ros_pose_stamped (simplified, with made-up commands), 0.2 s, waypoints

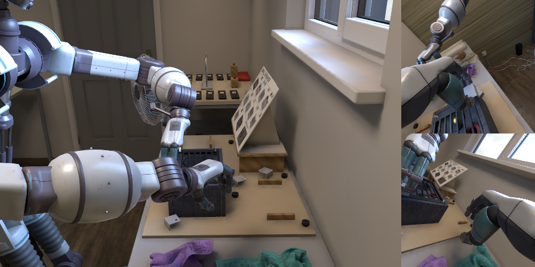R 678 -260 1036, 31 34 -89, 60 66 46, 51, tips 21 22 153, 33 93 154, 9 93 154. L 530 -84 1027, -6 -12 -99, 2 99 -13, 37, tips 21 -27 153, 34 -84 155, 9 -85 154. Base. Camera 657 -1185 1588, -2 93 -37, 100 1 -3
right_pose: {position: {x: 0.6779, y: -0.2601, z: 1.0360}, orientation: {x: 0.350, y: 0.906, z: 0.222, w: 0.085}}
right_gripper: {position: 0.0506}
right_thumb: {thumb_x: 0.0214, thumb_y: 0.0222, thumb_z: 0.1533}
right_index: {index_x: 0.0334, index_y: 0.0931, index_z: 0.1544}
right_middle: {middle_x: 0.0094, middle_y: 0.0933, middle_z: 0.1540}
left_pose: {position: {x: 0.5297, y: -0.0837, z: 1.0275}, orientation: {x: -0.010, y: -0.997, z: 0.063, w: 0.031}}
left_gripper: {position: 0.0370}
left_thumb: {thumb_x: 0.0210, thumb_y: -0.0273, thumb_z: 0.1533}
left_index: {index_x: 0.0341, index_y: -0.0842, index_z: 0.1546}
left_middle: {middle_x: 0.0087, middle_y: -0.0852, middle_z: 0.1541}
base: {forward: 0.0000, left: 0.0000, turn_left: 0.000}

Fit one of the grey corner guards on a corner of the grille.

right_pose: {position: {x: 0.6778, y: -0.2598, z: 1.0362}, orientation: {x: 0.350, y: 0.906, z: 0.222, w: 0.085}}
right_gripper: {position: 0.0504}
right_thumb: {thumb_x: 0.0213, thumb_y: 0.0223, thumb_z: 0.1532}
right_index: {index_x: 0.0334, index_y: 0.0937, index_z: 0.1544}
right_middle: {middle_x: 0.0094, middle_y: 0.0932, middle_z: 0.1540}
left_pose: {position: {x: 0.5343, y: -0.0861, z: 1.0224}, orientation: {x: 0.004, y: -0.998, z: 0.048, w: 0.039}}
left_gripper: {position: 0.0225}
left_thumb: {thumb_x: 0.0230, thumb_y: -0.0474, thumb_z: 0.1491}
left_index: {index_x: 0.0329, index_y: -0.0738, index_z: 0.1518}
left_middle: {middle_x: 0.0083, middle_y: -0.0768, middle_z: 0.1514}
base: {forward: -0.0001, left: 0.0000, turn_left: 0.000}
